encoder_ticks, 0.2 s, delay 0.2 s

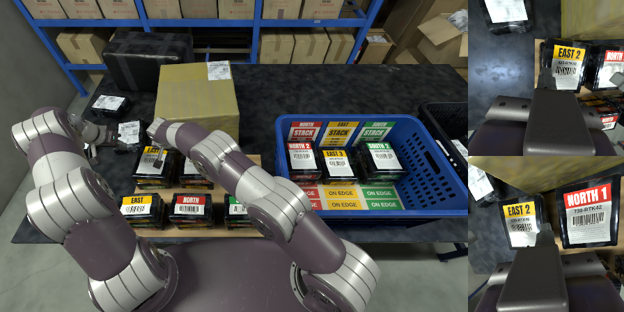R joints -47 68 6 47 -17 38 59, 527 254 206, 38 15 -91, 2 -99 -15, 0. L joints 37 44 32 56 34 42 -67, 536 446 211, 36 -20 -91, -12 -98 16, 0. Torso joints 813. Base. Head 0 55. Camera 15 3 898, 57 0 -82, 0 -100 0
1514,2824,2121,2582,1859,2478,2715,0,2471,2546,2418,2690,2434,2527,1285,0,813,0,0,2048,2049,2676

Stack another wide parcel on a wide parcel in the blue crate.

1505,2898,2126,2536,1842,2447,2750,0,2475,2610,2437,2653,2470,2481,1238,0,813,0,0,2048,2049,2676
